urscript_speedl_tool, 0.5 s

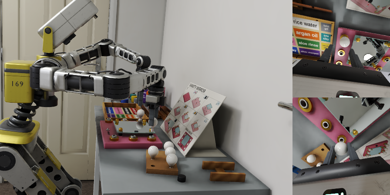R 55 320 1171, 0 100 0, 33 0 94, 37. L -11 294 1440, -1 100 1, 15 1 -99, 52. Base. Camera 430, 2 18 98, 100 -8 0

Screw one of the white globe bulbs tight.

speedl(in_tool([0.001, 0.004, 0.020, 0.00, 0.00, -0.01]), a=5) # right
rq_move(177) # right
speedl(in_tool([0.011, 0.020, 0.030, -0.01, 0.00, -0.07]), a=5) # left
rq_move(135) # left
set_base([0.000, 0.000, 0.000])
